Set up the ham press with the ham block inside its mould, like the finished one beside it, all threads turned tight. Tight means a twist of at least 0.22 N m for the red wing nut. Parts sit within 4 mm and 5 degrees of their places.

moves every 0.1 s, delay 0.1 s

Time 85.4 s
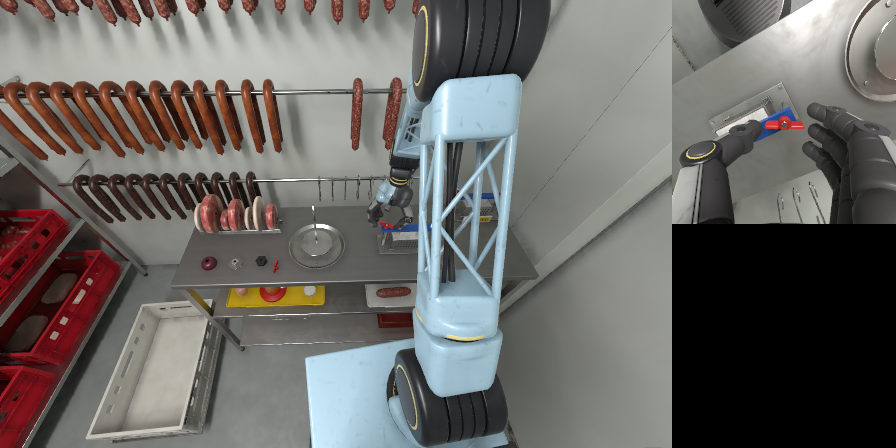C550 R546682410498600497412500547065t500457676i530541678m500545678r470541678e535526337

R487499517m500499500
R489500504
R493500489m500498500
R492500477
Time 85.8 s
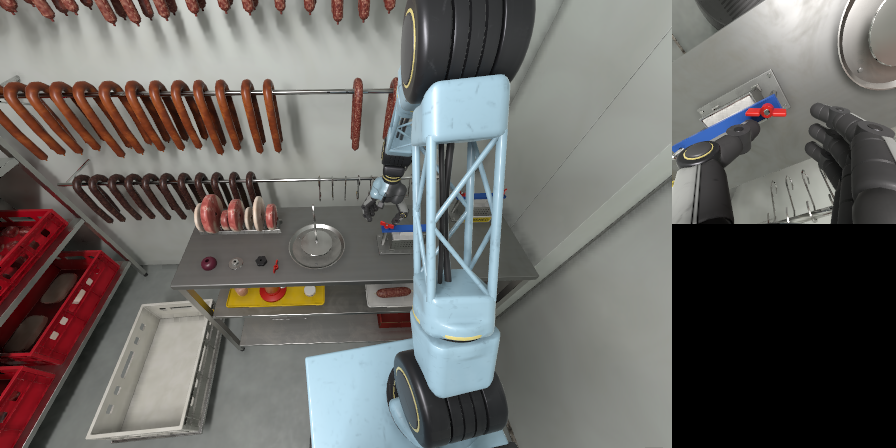C550 R542682413500600500412500547066t500455676i530543678m500545678r470543678e533526337

R487500474
R477501480
R470500492
R470500509
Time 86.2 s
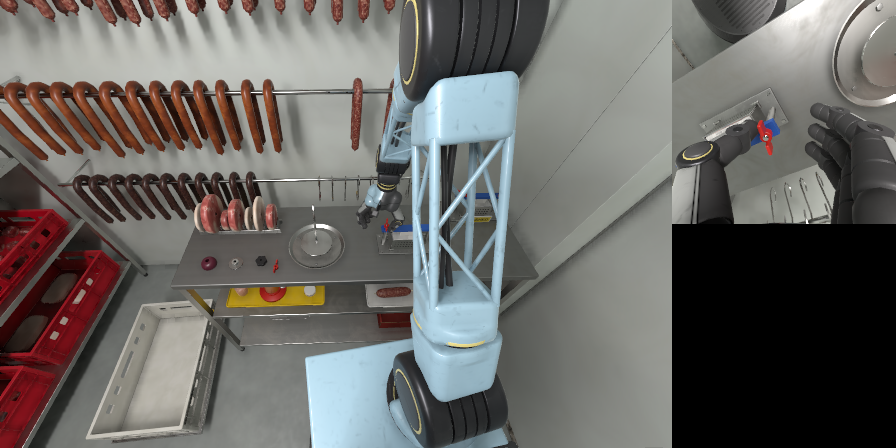C550 R536682405500600501412499547067t500453676i530543678m500544678r470543678e531523332

R478501523e484510512
R494500531e491513517
R508500532t500502500e500512518
R524500522t500503500e511508514
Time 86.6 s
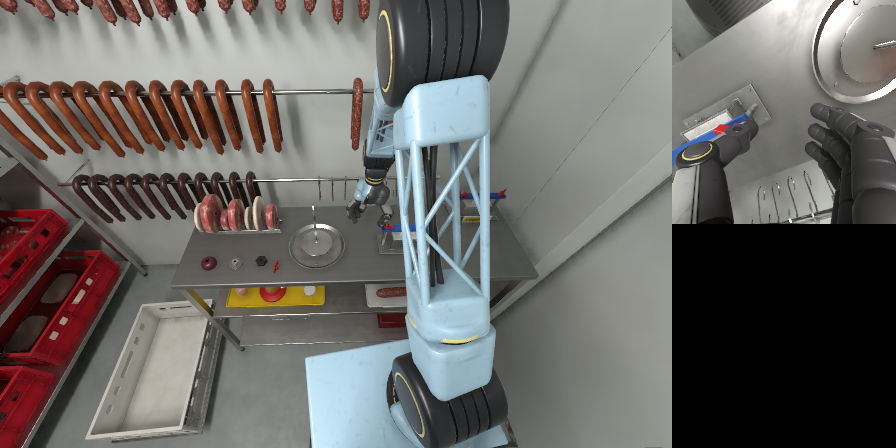C550 R530682413500600500412500547067t500453676i530543678m500544678r470543678e526526335

R533501509e515503508
R532500491e516496497
R524499477t500499500e513490489
R509500468t500498500e506488483
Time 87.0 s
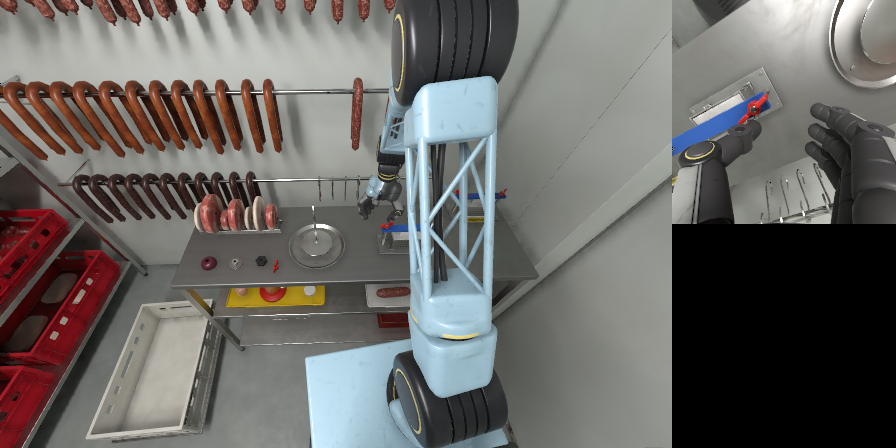C550 R540682415499600500412500547063t500457676i530543678m500544678r470543678e530527339

R493500468t500497500e498489482
R477500477e491493486
R469500489t500497500
R469501507
